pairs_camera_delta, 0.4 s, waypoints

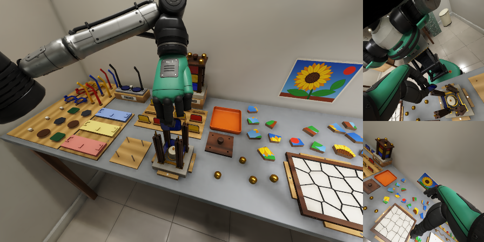R 410 -104 160, 3 73 68, 16 -68 72, 96, tips 15 -12 123, 21 106 124, 4 106 125, -13 107 122, -28 104 102. L -28 -5 344, 7 70 71, 7 -71 70, 0, tips 16 -37 124, 24 -52 125, 7 -52 125, -10 -43 56, -22 -41 51. Base. Head 9 33. Camera 461, -3 -73 -68

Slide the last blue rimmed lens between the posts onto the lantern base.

R: position x=+0 y=+0 z=+0 rotation rx=-0.4 ry=-0.4 rz=-0.3 | L: position x=-15 y=+15 z=+21 rotation rx=+0.3 ry=+7.6 rz=+7.8 grip=+1 thumb thumb_x=+1 thumb_y=-8 thumb_z=-3 index index_x=-1 index_y=+6 index_z=-3 middle middle_x=-1 middle_y=+6 middle_z=-3 ring ring_x=+0 ring_y=+1 ring_z=+0 little little_x=+1 little_y=+1 little_z=+0 | base forward=+0 left=+0 turn_left=+0.1
